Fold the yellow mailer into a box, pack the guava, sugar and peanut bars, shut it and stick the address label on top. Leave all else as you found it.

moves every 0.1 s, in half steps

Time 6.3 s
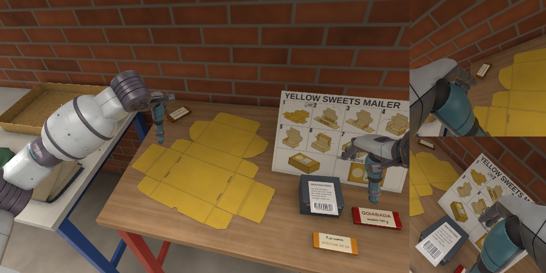C543 R585654364499600499493501600119t521486652i530630654m506630655e588583226 L444647426500600500507500400119t522514652i530370654m506370654e347631352

hold
R500496500 L500496500
R500486500e508504495 L500486500e512514500
R501474498e512502493 L501472498e520516499
R501462498e513492494 L501460498e524508496
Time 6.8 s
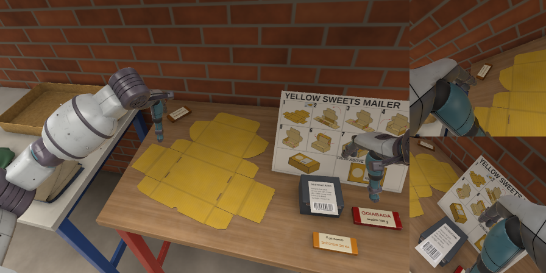C543 R585651364500600500493500600119t521486652i530630654m506630655e590583225 L444644426501600500507500400119t522514652i530370654m506370654e349633352

R501454498e510484495 L501450498502500501500e524492496
R500444500e509480497 L500446500e524486496
R500450500500500500500e508478495 L500452500e521482497
R499454502e507476497 L500456500e518478495
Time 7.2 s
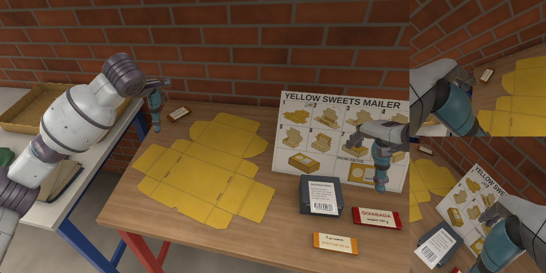C543 R586642364500600500493500600119t521486652i530630654m506630655e592579224 L444635425500600501507501400119t522514652i530370654m506370654e354631351

R500458500e507474497 L500458500e515476495
R500456500e507472497 L500454500e515472495
R500454500e507470497 L500454500e515472495
R500456500e506470499 L500456500e513470494
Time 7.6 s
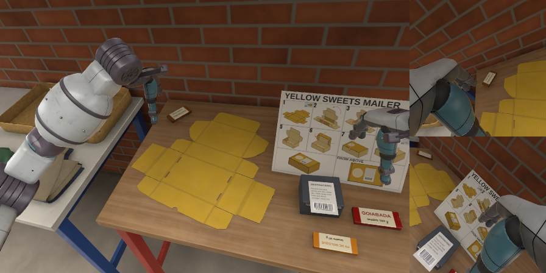C543 R586632364499600500493500600119t521486652i530630654m506630655e593574224 L444624426500600501507501400119t522514652i530370654m506370654e357625350

R500456500e506470499 L500458500e513470494
R500458500502500501500e506470499 L500456500e513470494
R500456500e507470497 L501454498e514468493
R500454500e506468499 L501456498e514468493
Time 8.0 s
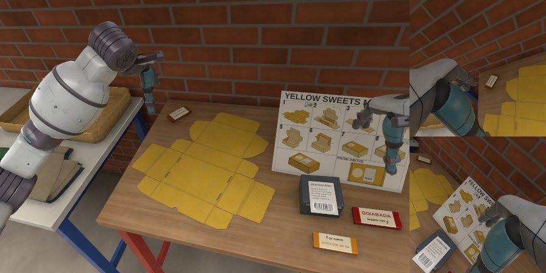C543 R585622364499600500493500600119t521486652i530630654m506630655e594568224 L444615425500600501507500400119t522514652i530370654m506370654e360619349

R500456500e506468502 L500456500e513468491
R500456500e506468502 L500458500e515470491
R500456500e507470500 L500456500e518470490
R500458500e506468502 L500458500e519474489
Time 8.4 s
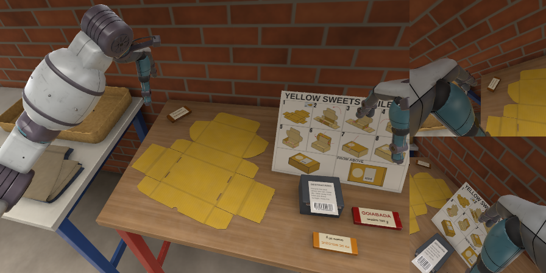C543 R585613364499600500493500600119t521486652i530630654m506630655e595561224 L444605425500600501507501400119t522514652i530370654m506370654e363612347

R500468500498500499500e508470503 L500470500e519480486
R499480502e507474504 L501486503e517490485
R501494503 L501500503e518506490
R499504502 Le515514495
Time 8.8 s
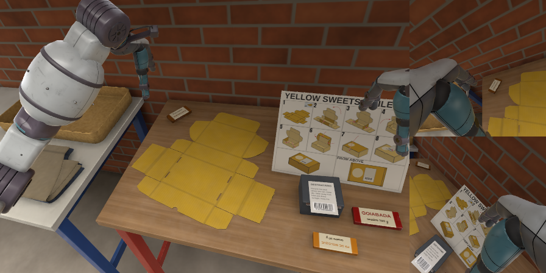C543 R586608364499600500493500600119t521486652i530630654m506630655e597556225 L444602426500600501507501400119t522514652i530370654m506370654e367610344

hold
L500492500500500500500
hold
hold
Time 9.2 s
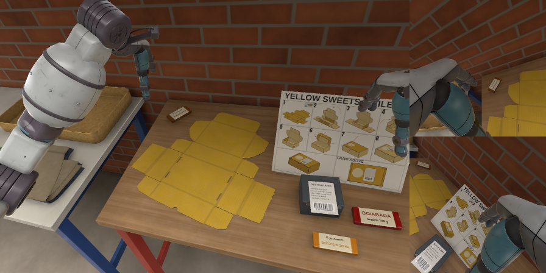C543 R585609364499600500493500600119t521486652i530630654m506630655e597556225 L444602426500600500507500400119t522514652i530370654m506370654e367612344

B500503495
B501509485
B501517472
B502524461
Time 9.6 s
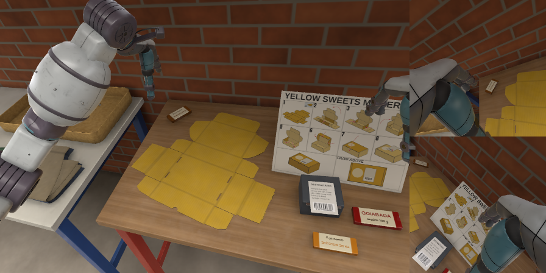C543 R588610358499600499497501600119t521486652i530630654m506630655e594556218 L450602425500600500503500400119t522514652i530370654m506370654e369611346

B502529452
B503533445
B504535442
B504535443
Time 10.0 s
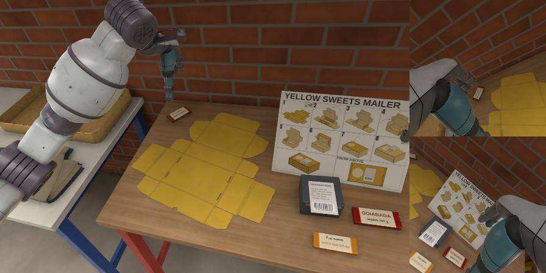C543 R594609333499600500512500599119t521486652i530630654m506630655e579556194 L467602420500600500488500401119t522514652i530370654m506370654e377611354

R501500503 B503532447
B502528453
B502522462
B502516474
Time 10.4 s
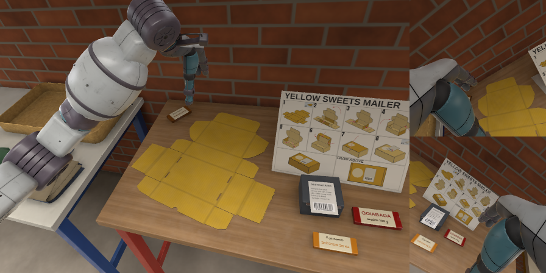C543 R597609310499600500525500597119t521486652i530630654m506630655e563556174 L482602414500600500475500403119t522514652i530370654m506370654e384611361

B501508487
hold
hold
hold
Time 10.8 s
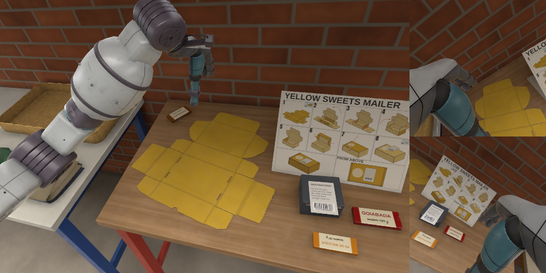C543 R597609307499600500527500596119t521486652i530630654m506630655e560556172 L485602413500600500472500404119t522514652i530370654m506370654e385611362

hold
hold
hold
hold
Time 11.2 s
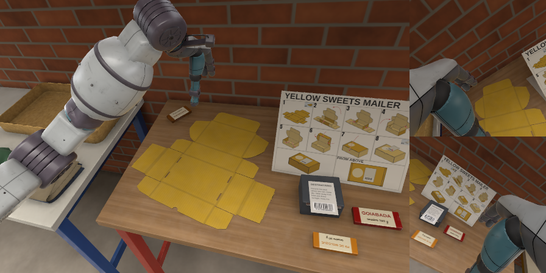C543 R597609306499600500527500596119t521486652i530630654m506630655e560556172 L485602412500600500472500404119t522514652i530370654m506370654e385611362

hold
hold
hold
R475522527 L472532513500502500500e451500513
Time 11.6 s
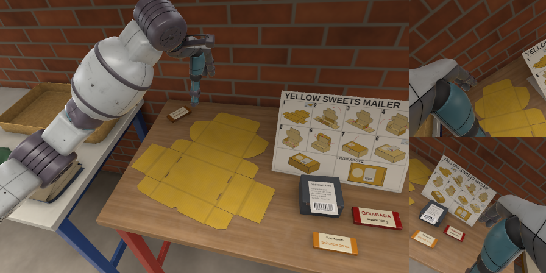C543 R597609307499600500527500596119t521486652i530630654m506630655e560556172 L486602413500600500472500404119t522514652i530370654m506370654e385611362

R450544556500502500500 L446566529499504502500e399496523
R433560574497504501500 L425588542496506502500e378496523
R432554575497506501500 L426586545494508498500e394510513
R436558570497506501500 L429584540494508498500
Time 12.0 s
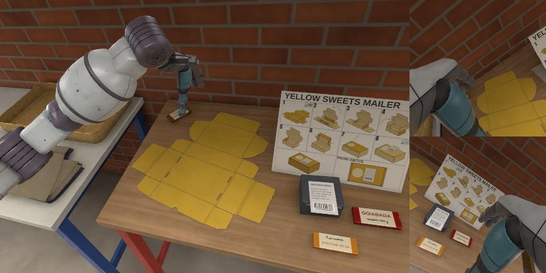C543 R586619319499600499530502595119t521486652i530630654m506630655e566563181 L473617419499600499469499405119t522514652i530370654m506370654e365611366

R439558565497506501500 L433584533494508501500
R440556566497506501500 L436582533496508502500
R439556568497506501500 L434584536494508501500
R437556571497506501500 L430586538494508501500e443554482
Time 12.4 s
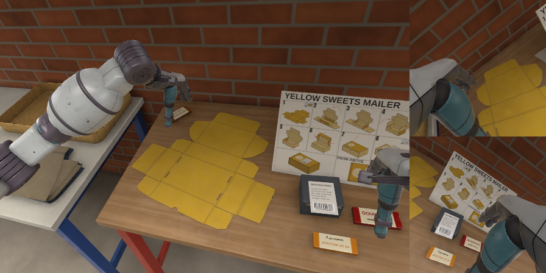C543 R573631332498600497534504594119t521486652i530630654m506630655e572584195 L460634426498600496463495407119t522514652i530370654m506370654e352621364

R436556570497506501500e509632589 L429584540496508500500
R437558569497506501500e500616593 L431584537497508501500
R438556567497506501500e492602593 L431582537496508502500
R437558569497506501500e486594596 L432582535496508502500
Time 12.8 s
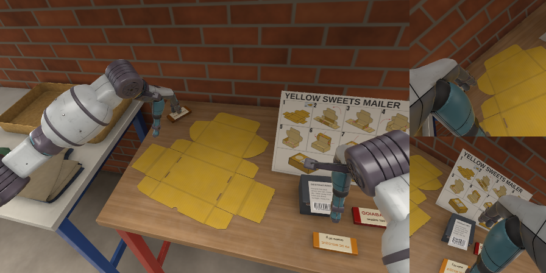C543 R560642347496600495539506592119t521486652i530630654m506630655e573609213 L446651434496600493458492410119t522514652i530370654m506370654e341630360

R438558570496506500500 L431584537496508502500
R438558570496506500500 L431586537497508501500
R437556569497506501500 L434586536496508500500
R437556569498506499500 L439588532497508501500
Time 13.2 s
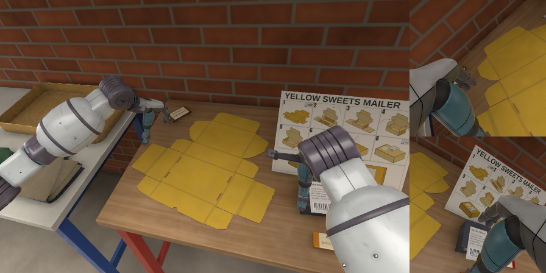C543 R547654361495600492543509590119t521486652i530630654m506630655e568625232 L432669441495599490452489413119t522514652i530370654m506370654e332636356

R438556567498506499500 L446588529499506502500
R438558567497506501500 L462586518
R439558568497508501500 L480578509e490524486
R438560567497506501500 L496548502
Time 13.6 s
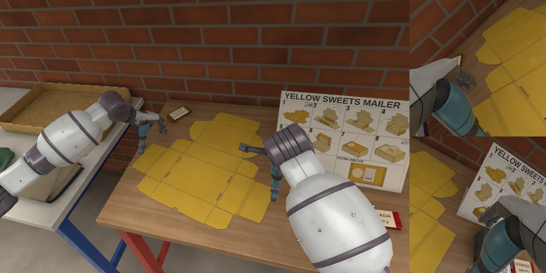C543 R535665374494599490547511588119t521486652i530630654m506630655e560637250 L424686446494599489450488414119t522514652i530370654m506370654e329641353

R439562565498506499500e456538572
R443564563500504500500
R450570556
R466574535
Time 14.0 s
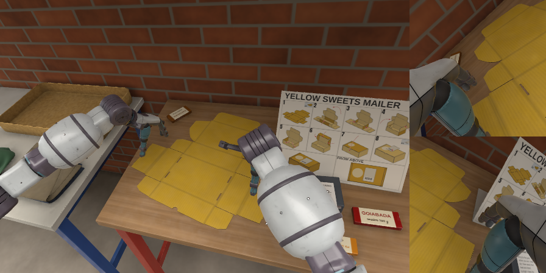C543 R523679387493599489550513586119t521486652i530630654m506630655e551645263 L424688446494599490450488414119t522514652i530370654m506370654e329642353

R484568518 L500500500
R498544503
hold
hold
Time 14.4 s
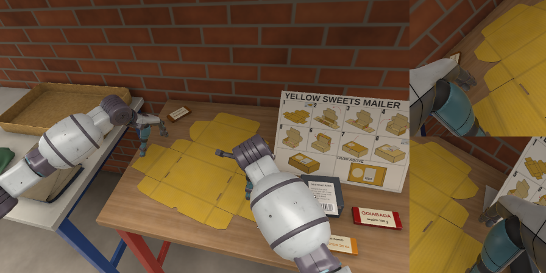C543 R521688390494599490550512586119t521486652i530630654m506630655e548649264 L424688446494599490450488414119t522514652i530370654m506370654e329642353

hold
R497528501 L498528503
R496554502500502500500 L497554505
R494562501 L498562503
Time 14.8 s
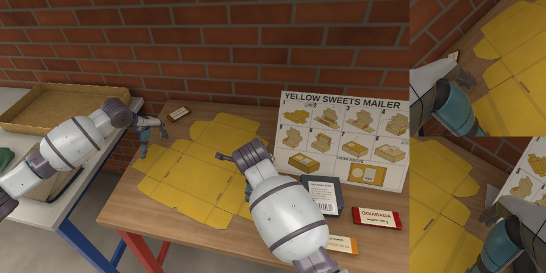C543 R520693389494599490550512586119t521486652i530630654m506630655e547651263 L423693446494599490450488414119t522514652i530370654m506370654e329644352

R496546502e495510497 L498544503
R499532502 L499534502
R501526498 L498528499
R500516500
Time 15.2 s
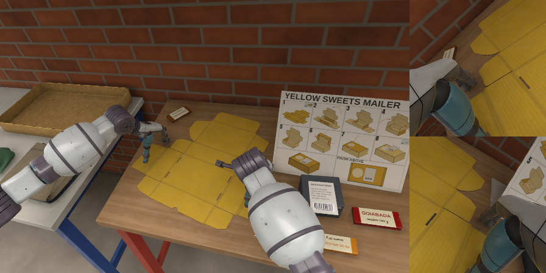C543 R520700390494599490550512586119t521486652i530630654m506631654e546653263 L423699447495599492450490414119t522514652i530370654m506371654e330646350

L498524499494502501500
R501512503497500501500
hold
R500510500 L498520499m500498502
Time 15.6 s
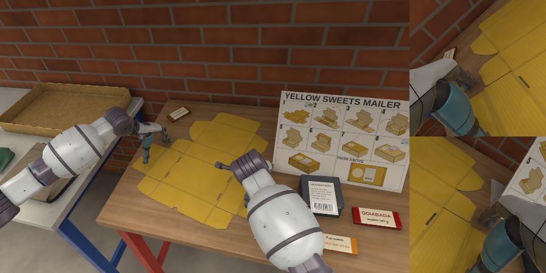C543 R520700390495600491550510586119t521486652i530630654m506630654e546653262 L423699447495600493449492414119t522514652i530370654m505371653e329647350

R492506497 L498514492
R486504496m500499501 L500508486m501498502
R481502493 L501504479
R480500490 L502500478m502502501
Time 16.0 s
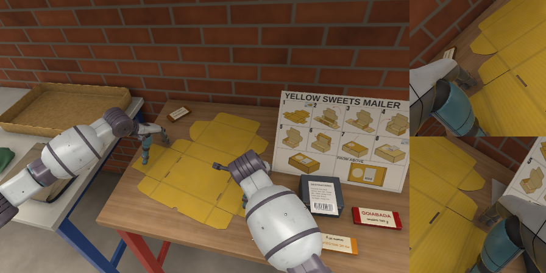C543 R517700389495599491551510586119t521486652i530630654m505633654e546654262 L423699445495600492450491414119t522514652i530370654m505365655e327647349

R480500487m501496501 L500502474493500503500m502504501
R482502488m501496501 L497502475m502505501
R482502488496496502500 L486502470496498502500m501505501
R482502488497494501500m500497501 L477504466496494502500m501506501
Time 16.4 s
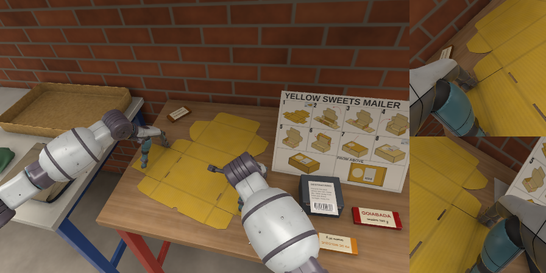C543 R514700386494599490550511586119t521486652i530630654m506631654e546654261 L422698439494599491450489414119t522514652i530370654m507368655e324648348

R480502487499492502500 L472504463497492501500e459502486
R480504487499492502500m500497501 L470504462496492500500m499504500
R482504488497492501500 L469504463496492500500
R480504490497492501500 L472504463496492502500
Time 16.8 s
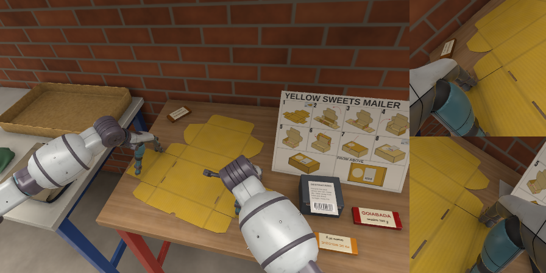C543 R510700384495599490545511588119t521486652i530630654m506630655e546655259 L417698432495599490455489411119t522514652i530370654m507371655e316650344

R480504490499492502500m501498500 L472504463496492502500m499501500
R482504488498490503500 L472504463497492501500
R480504487496490502500 L470504462497492501500
R480502487497492501500 L470504462497492501500m500501500
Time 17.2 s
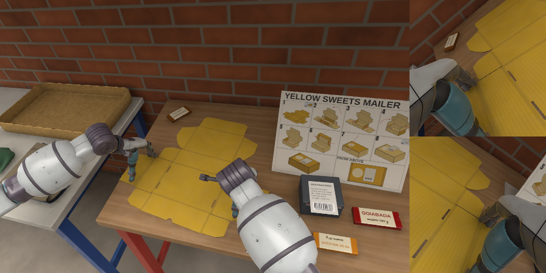C543 R507700382495599490540511591119t521486652i530630654m506630655e547655258 L412699425496599490459489409119t522514652i530370654m506371654e308651340

R482504488499492502500 L472504463497494501500m500501500
R482504488499492502500 L472504463497494501500
R482502488497492501500m501499500 L472504463496492502500m500501500
R482504488497492501500m501500500 L472504463496492502500
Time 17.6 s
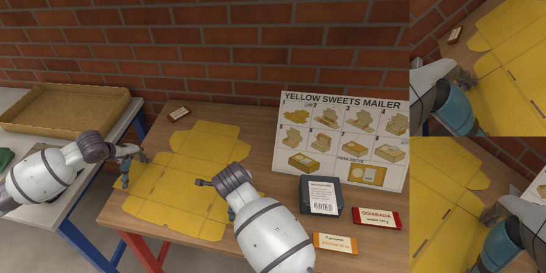C543 R503700379496599490535511593119t521486652i530630654m506629655e547655257 L405698417496599490465489407119t522514652i530370654m506370654e301652335

R483504489499492502500 L471504464497492501500m500501501e466494483
R483504489499492502500 L470504462497492501500
R485504490497492501500m500500501 L472504463497492501500
R487504491497494501500 L472504465497492501500
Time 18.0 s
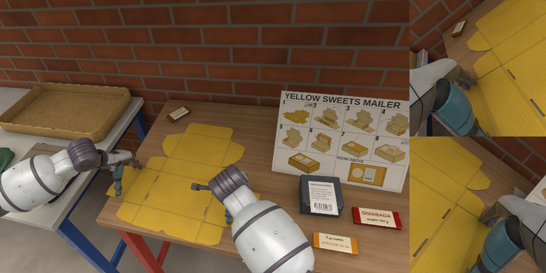C543 R500700377497599490530511595119t521486652i530630654m507630654e547655256 L400698409497599490470489405119t522514652i530370654m506369654e294651331

R488504492497494501500 L475504472497494501500
R492502495m499499500 L480500480496494502500
R502484504 L485484497m499503501
R512464515e509480515 L490464515
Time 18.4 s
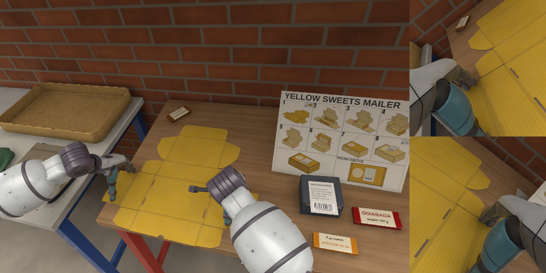C543 R498699376498599489527511595119t521486652i530630654m506630655e548655256 L396698405497599489473488404119t522514652i530370654m506371655e290651329

R510446511 L497446512m499500500
R499440497499500502500 L501440498m500498499
R491438487 L501438487
R492440490 L501440487
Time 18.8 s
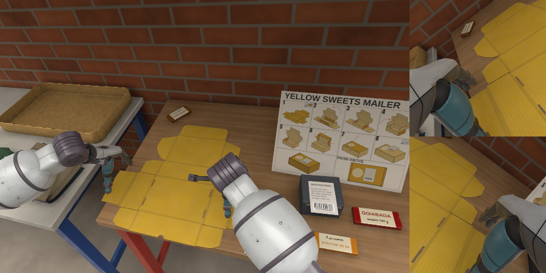C543 R499687377497599489527512595119t521486652i530630654m506630655e550650258 L395686406497599489473488404119t522514652i530370654m505370654e290647331

R494462494 L501464491e495482508
L501488498
hold
hold
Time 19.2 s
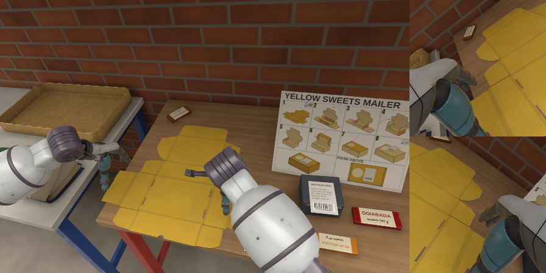C543 R498683376497599488527512595119t521486652i530630654m506630655e550649259 L395681405496599488473488404119t522514652i530370654m506370654e289644333

hold
Li499500500m500508500
Li496500500m500540493
Li494500499m501566467
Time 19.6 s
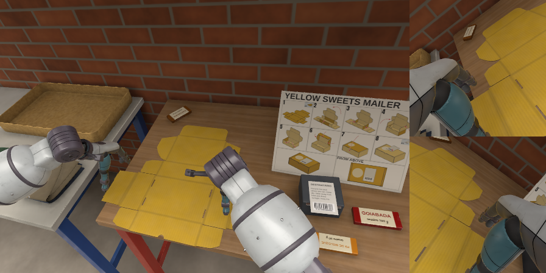C543 R498682376497599488527512595119t521486652i530630654m506630655e550649259 L395681405496599488473488404115t522514652i528371654m505386653e289644333

Li493500499m503559446
Lm506530455
Lm502507476
Lm500502490
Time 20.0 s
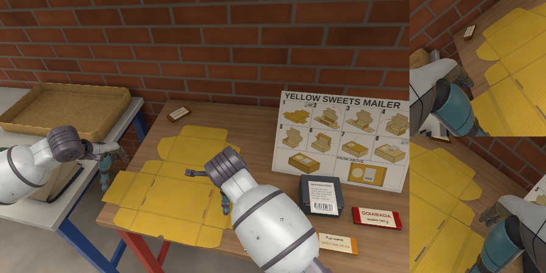C543 R498682376497599488527512595119t521486652i530630654m506630655e550649259 L395681405496599488473488404086t522514652i521370653m509444599e289644333

Lm500501494
hold
hold
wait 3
Ri499500500m500492500
